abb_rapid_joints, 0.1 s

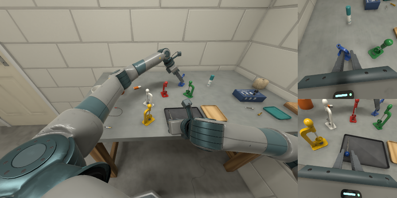R joints 76 10 -79 137 -140 98 76, 473 118 873, 55 45 -70, 63 -78 0, 25. L joints 82 32 -64 59 -90 70 -28, 872 218 905, 41 -49 -77, -76 -65 0, 24. Torso joints 550. Camera 128 48 1286, 65 42 -63, 54 -84 0
T_ROB_R: MoveAbsJ [76.0,10.0,-79.2,137.0,-139.6,98.4,76.1], vmax, fine, tool0;
T_ROB_R: g_MoveTo 25.5;
T_ROB_L: MoveAbsJ [82.3,32.2,-63.5,59.1,-89.9,69.5,-27.6], vmax, fine, tool0;
T_ROB_L: g_MoveTo 24.2;
Set_torso [549.8];

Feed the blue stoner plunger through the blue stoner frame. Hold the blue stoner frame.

T_ROB_R: MoveAbsJ [75.9,10.0,-79.2,137.0,-139.7,98.3,76.0], vmax, fine, tool0;
T_ROB_L: MoveAbsJ [82.2,32.2,-63.5,59.2,-90.0,69.4,-27.5], vmax, fine, tool0;
